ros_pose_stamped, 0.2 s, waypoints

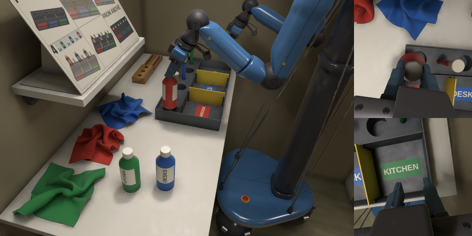R 331 -261 168, 37 0 -93, -1 -100 0, 36. L 504 222 230, 40 -4 -91, -10 -100 -1, 30. Base. Camera 275 1080 704, 18 -77 -62, -97 -25 3
right_pose: {position: {x: 0.3315, y: -0.2607, z: 0.1676}, orientation: {x: -0.982, y: 0.003, z: -0.190, w: 0.001}}
right_gripper: {position: 0.0356}
left_pose: {position: {x: 0.5036, y: 0.2218, z: 0.2296}, orientation: {x: 0.977, y: -0.049, z: 0.207, w: 0.008}}
left_gripper: {position: 0.0302}
base: {forward: 0.0000, left: 0.0000, turn_left: 0.000}

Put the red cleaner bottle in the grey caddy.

right_pose: {position: {x: 0.3312, y: -0.2609, z: 0.1676}, orientation: {x: -0.982, y: 0.003, z: -0.190, w: 0.001}}
left_pose: {position: {x: 0.5093, y: 0.2011, z: 0.2253}, orientation: {x: 0.973, y: -0.104, z: 0.206, w: 0.019}}
left_gripper: {position: 0.0004}
base: {forward: 0.0001, left: 0.0001, turn_left: 0.000}
